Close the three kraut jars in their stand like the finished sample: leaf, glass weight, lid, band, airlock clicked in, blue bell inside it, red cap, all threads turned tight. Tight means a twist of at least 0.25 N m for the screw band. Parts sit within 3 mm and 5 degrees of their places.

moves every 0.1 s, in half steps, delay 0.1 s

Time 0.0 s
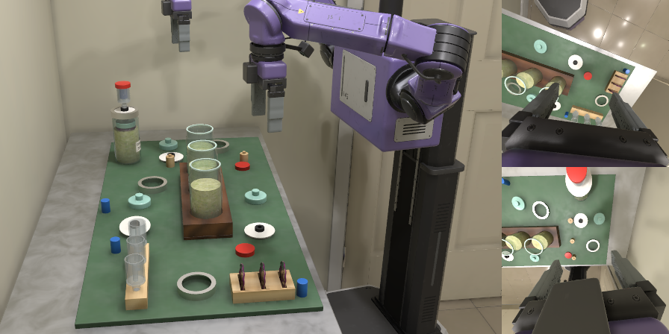C524 R452601677500600500471500596094e529550711 L508610552500600500529500404094e590570542

hold
B500500502
B500500508
B500500517
B500500526
L503500497 B500500533
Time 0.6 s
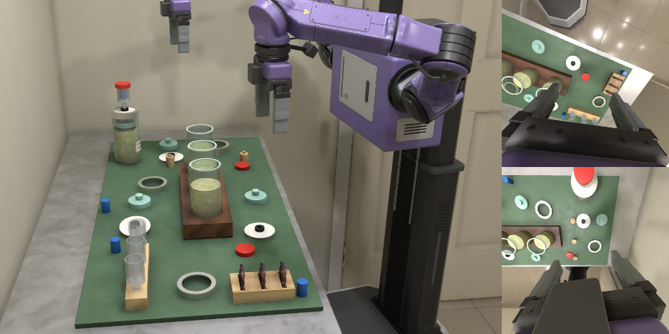C524 R452601669500600500466500594094e527550708 L515610547500600500534500406094e596570542

B500500541
R501500497 B500500548
B500500555
L502500499 B500500561
R501498497 B500500567
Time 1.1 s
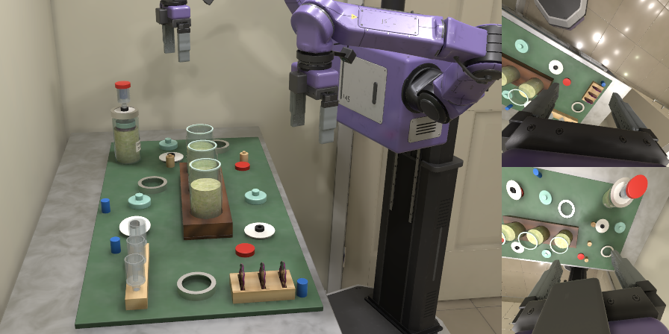C524 R454601640500600500448500586094e521550694 L540610532500600500552500414094e618570543

B500500572
B500500576
L503500501 B500500580
B500500582
B500500584
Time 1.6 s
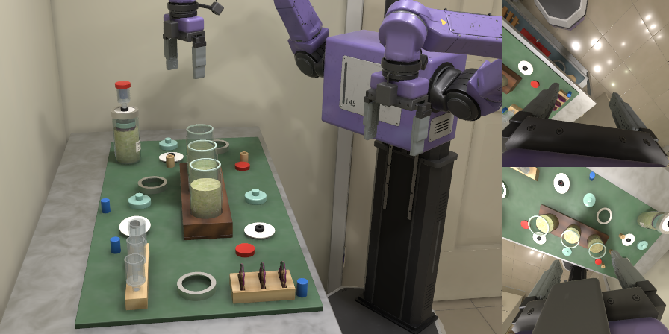C524 R467601598500600500426500567094e516550670 L580610520500600500574500433094e652571552

B500500585
B500500586
B500500586
B500500584
B500500582
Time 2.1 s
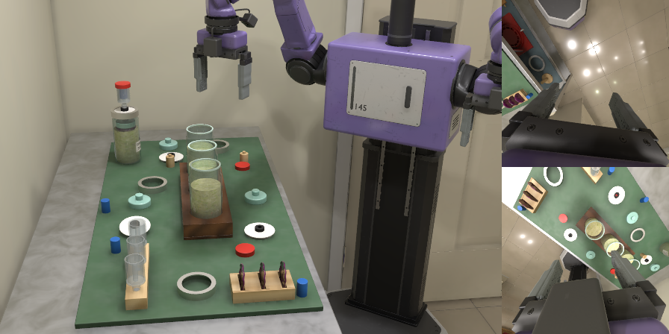C524 R492601563500600500410500544094e519550643 L622610520500600500590500456094e685571573

L500498500 B500500579
B500500575
B500500570
B500500565
B500500559
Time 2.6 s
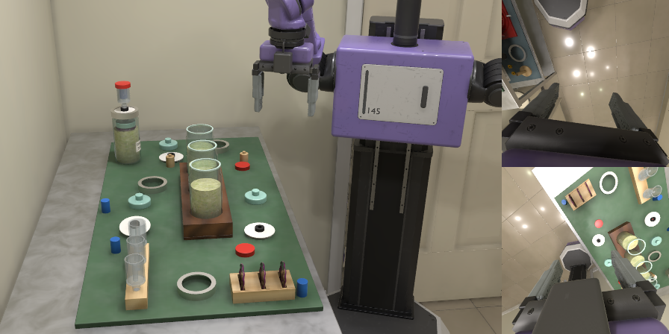C524 R526601536500600500401500516094e528550621 L663610531500600500599500484094e706571599

L498500501 B500500552
R498500501 B500500545
B500500538
B500500530
R496500502 L497498499 B500500522
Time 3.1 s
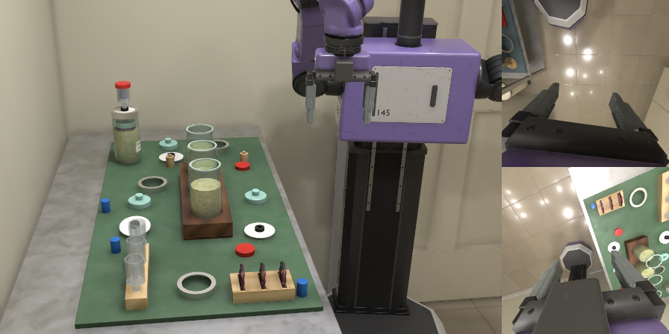C524 R545601526500600500400500502094e536550610 L682610542500600500600500498094e715571616

B500500514
L495500498 B501500506
L496500500 B507500501
B519500499
B533500499
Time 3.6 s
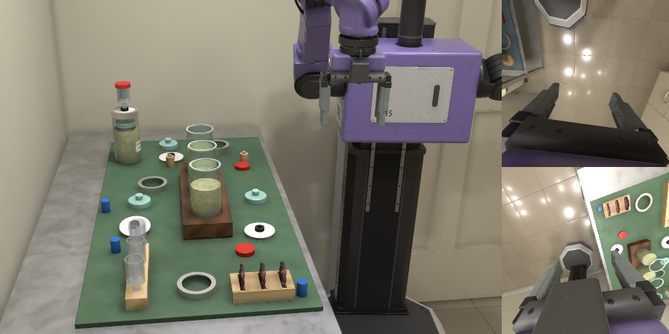C524 R547600523500600499400500500094e537550605 L683609541500600499600500500094e716570615

R499506489 B545500499
B554500499
B561500500
B564500500
B564500500
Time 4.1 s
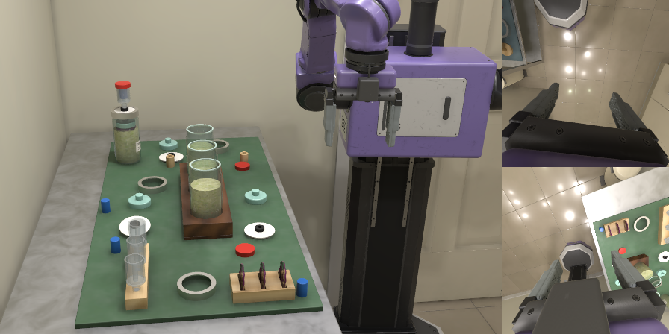C524 R547601493500600500400500500094e537550577 L683610511500600500600500500094e716570587

B560500499
B554500500
B544500500
B533500500
B519500500
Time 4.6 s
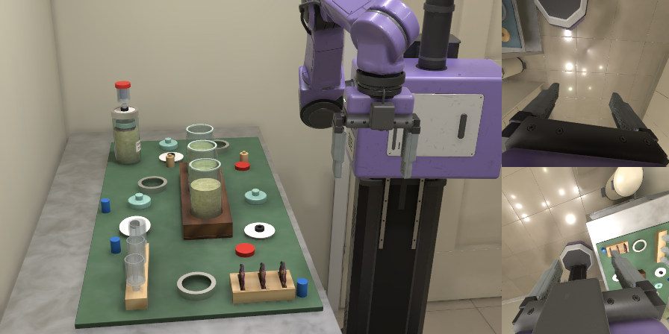C524 R547601465500600500400500500094e537550551 L683611483500600501600500500094e716570560

B507500499
B500500495
B499500488
B500500480
R497504497 L497502495 B501500472
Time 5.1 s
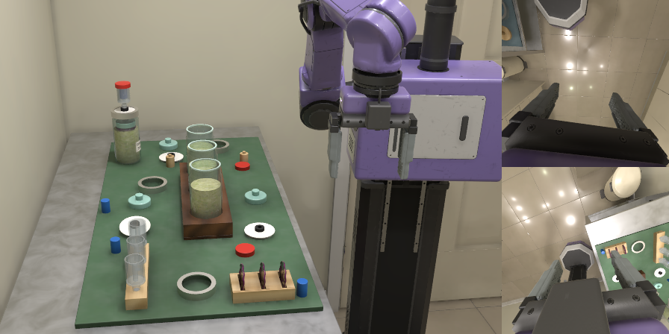C524 R541600468500600500400500504094e535550551 L678610480500600500600500496094e715570555

B502500465
L497500499 B502500459
R497498503 B502500453
B502500447
L498498501 B502500441
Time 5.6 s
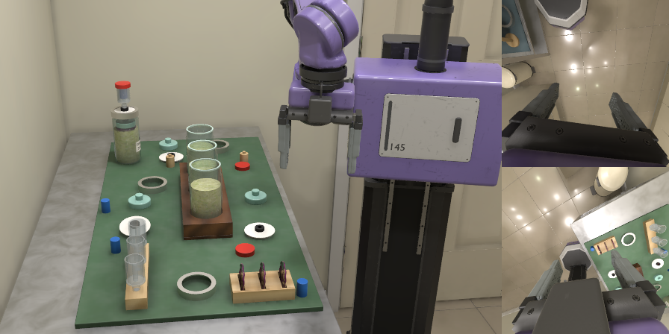C524 R521601478500600500402500519094e527550561 L658610469500600500598500481094e705570537

L497500499 B502500436
B503500432
B503500427
L498498501 B503500423
R498500501 B503500420
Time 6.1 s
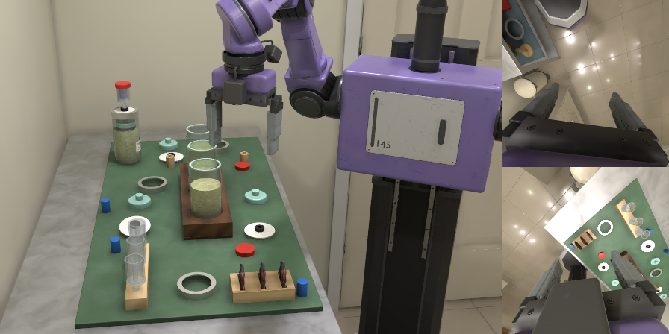C524 R491601501500600500410500543094e518550581 L621610458500600500590500457094e684570512

B503500418
L498500501 B503500415
B503500414
B503500413
R501498502 B503500413
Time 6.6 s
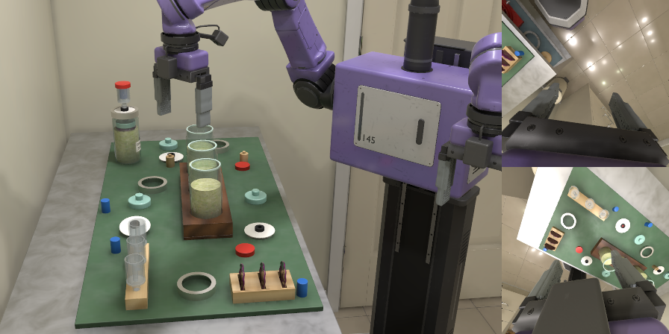C524 R464601538500600500427500569094e514550606 L575610457500600500573500431094e651570490

B504500413
B504500414
B503500416
B503500419
B503500422
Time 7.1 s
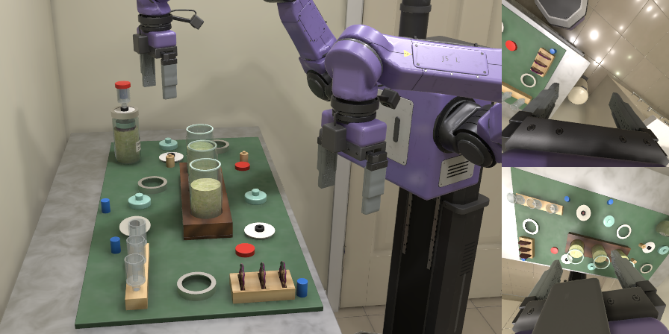C524 R450601582500600500452500588094e518550631 L530610471500600500548500412094e613570478

B503500425
B503500429
L502500499 B503500434
B502500439
B502500445
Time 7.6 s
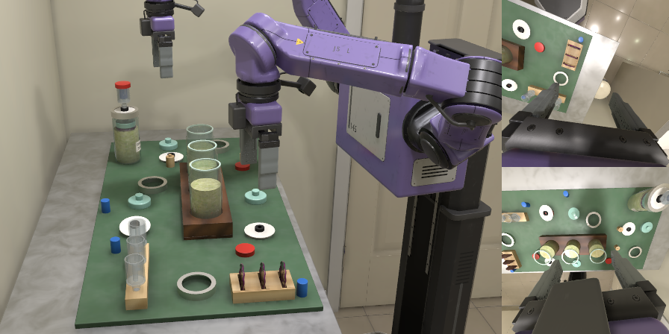C524 R449601623500600500478500597094e527550650 L496610494500600500522500403094e580570478

R502500499 B502500451
B502500458
L501500497 B501500464
R501500497 B501500471
R501498497 B501500478
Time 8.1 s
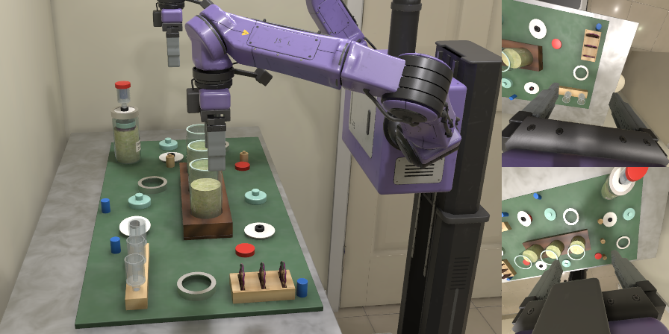C524 R453601642500600500490500600094e535550660 L483610508500600500510500400094e561570482

R501498497 B501500485
R498500496 L501500497 B501500492
hold
hold
R502498499
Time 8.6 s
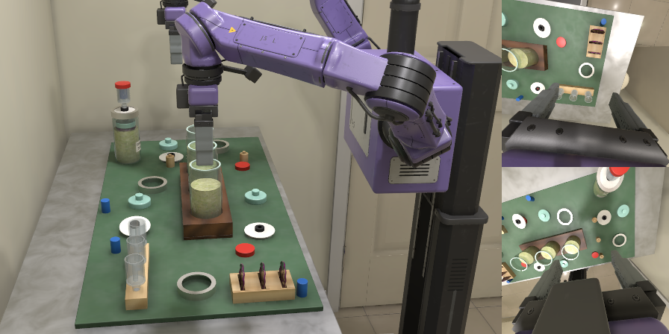C524 R453601646500600500493500600094e536550661 L480610511500600500507500400094e558570483

hold
hold
hold
hold
B500500506
B500500518
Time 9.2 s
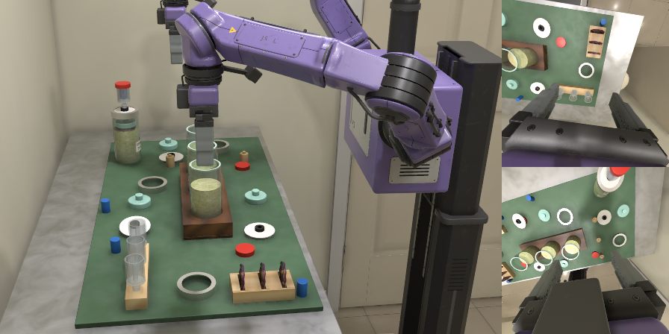C524 R453601645500600500493500600094e536550661 L480610510500600500507500400094e558570483

B500500530
R500498496 L503500497 B500500530
B500500518
R500500500 L500500500
hold
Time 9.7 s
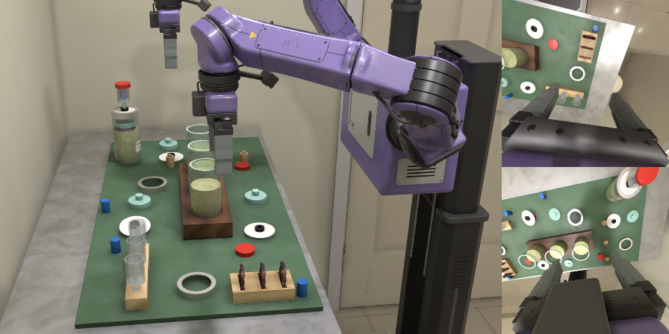C524 R451600633500600500485500599094e531550656 L488610501500600500515500401094e567570480

hold
R501500502
hold
hold
hold
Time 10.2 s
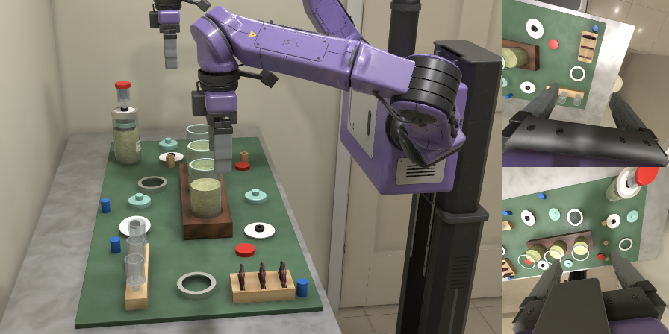C524 R451601634500600500486500599094e532550657 L487610502500600500514500401094e567570481

hold
hold
hold
hold
R497510517500500500460 L512516503500514500460
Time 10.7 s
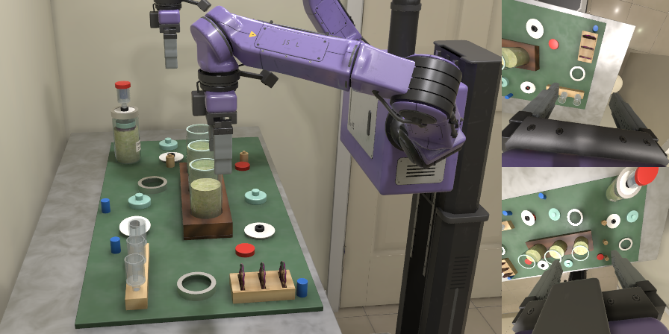C524 R451601634500600500486500599094e532550657 L487610502500600500514500401094e567570481

R493524536500500500460 L525538506500532500460
R489550562500500500465 L539570508500560500460
R485570577 L546592509500584500467
R484584585 L546606509500600500500e526584451
R482588585 L544604508500606500500e525584458
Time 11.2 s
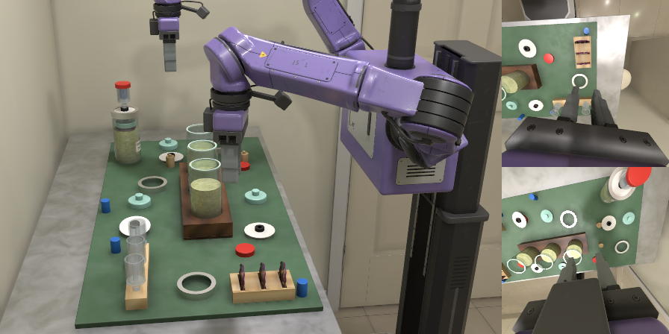C524 R448610646500600500486500599038e530551663 L494623504500600500474500404021e572582472

R482590585500502500500 L542602509500606500500e524578467
R482592585 L542602509500606500500e526568475
R484592585 L542606509500606500500e528566478
R484592585 L539610508499602498500e525562482
R483594583 L531596505499580498500
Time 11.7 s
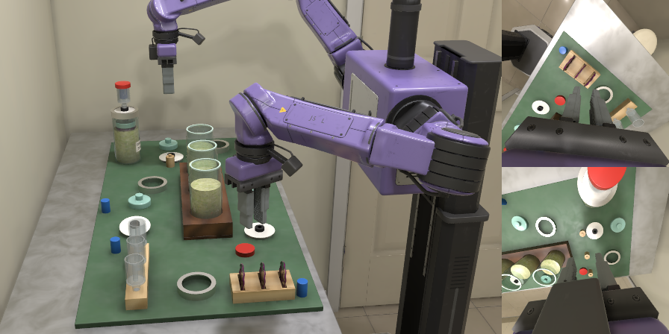C524 R444631665501600500486500599038e525557673 L504648506500600500411500455021e578599466

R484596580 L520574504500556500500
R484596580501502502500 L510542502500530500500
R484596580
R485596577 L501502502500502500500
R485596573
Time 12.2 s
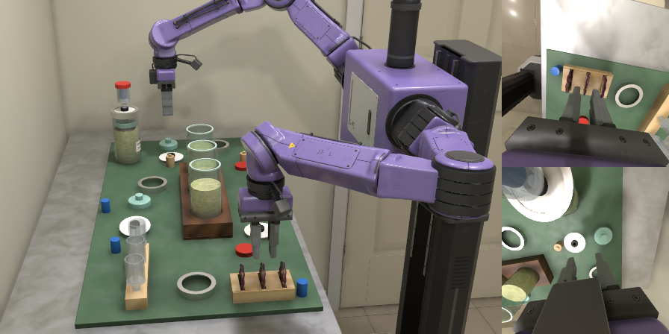C524 R440653684500600500487500599038e517567681 L507660506500600500401500488021e580603465

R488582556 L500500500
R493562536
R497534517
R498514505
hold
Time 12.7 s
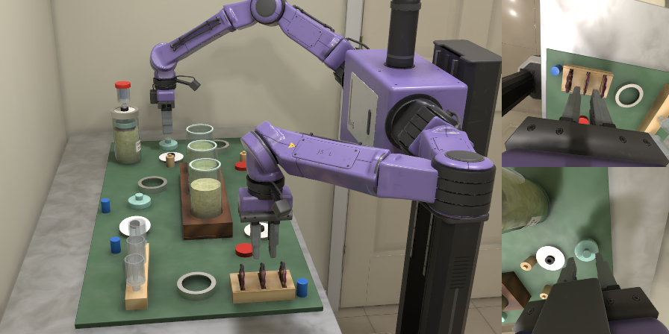C524 R438669694500600500487500599038e513575684 L507660506500600500401500487021e580603465

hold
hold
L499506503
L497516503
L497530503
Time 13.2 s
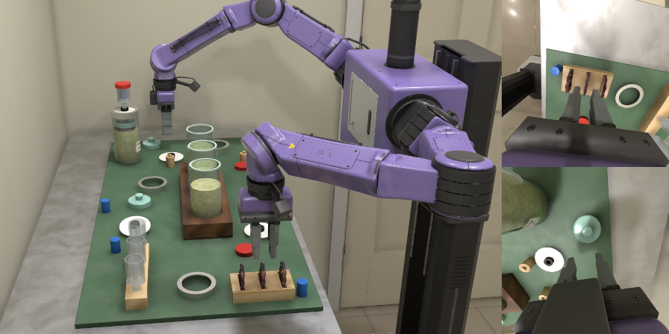C524 R438669694500600500487500599038e513575684 L507662507500600500401500487021e580603465

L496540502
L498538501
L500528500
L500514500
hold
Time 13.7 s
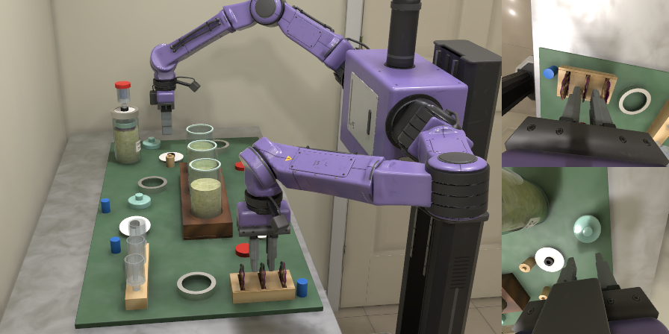C524 R438669694500600500487500599038e513575684 L507669507500600500401500487021e579604465

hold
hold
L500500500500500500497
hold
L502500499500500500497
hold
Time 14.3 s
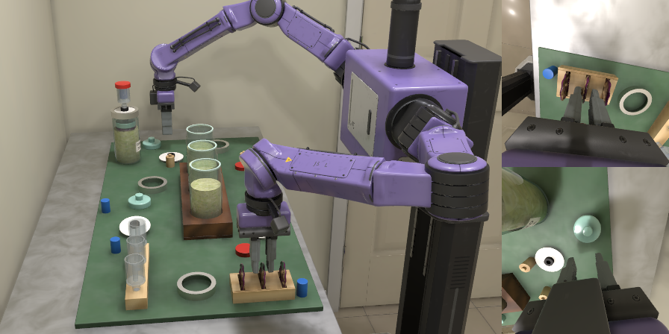C524 R438669694500600500487500599038e513575684 L507669507500600500401500487015e579604465

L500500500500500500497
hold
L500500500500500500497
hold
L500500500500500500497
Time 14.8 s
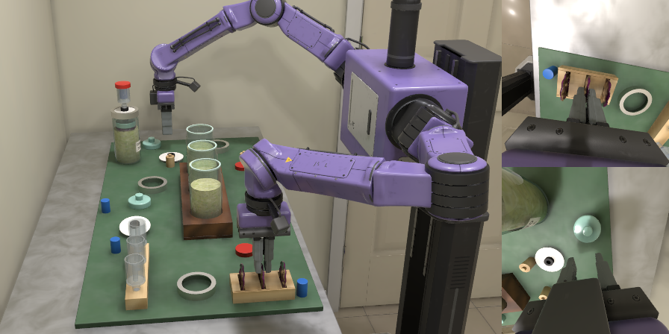C524 R438669694500600500487500599038e513575684 L507669507500600500401500487008e579604465

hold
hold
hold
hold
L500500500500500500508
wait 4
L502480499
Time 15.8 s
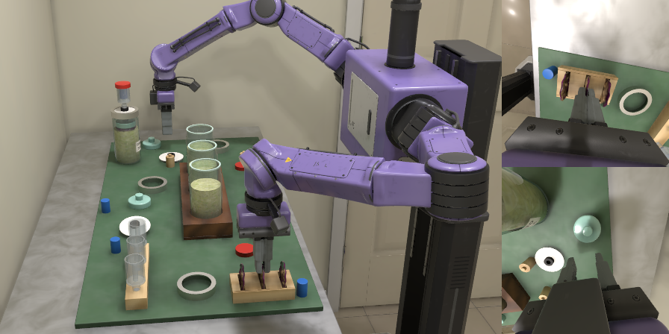C524 R438669694500600500487500599038e513575684 L507669507500600500401500487004e578603465

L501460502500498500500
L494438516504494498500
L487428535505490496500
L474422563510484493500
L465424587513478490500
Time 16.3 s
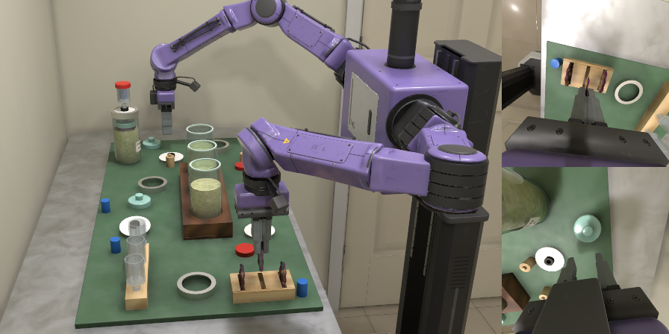C524 R438668694500600500487500599038e513575684 L505656512502600503402502482004e575598466

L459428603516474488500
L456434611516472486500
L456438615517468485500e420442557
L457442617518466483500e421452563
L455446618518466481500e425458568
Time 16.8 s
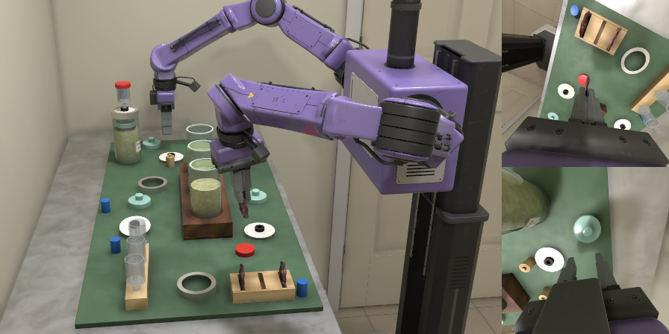C524 R438669694500600500487500599038e513576684 L495641537511598516410517461004e556583478

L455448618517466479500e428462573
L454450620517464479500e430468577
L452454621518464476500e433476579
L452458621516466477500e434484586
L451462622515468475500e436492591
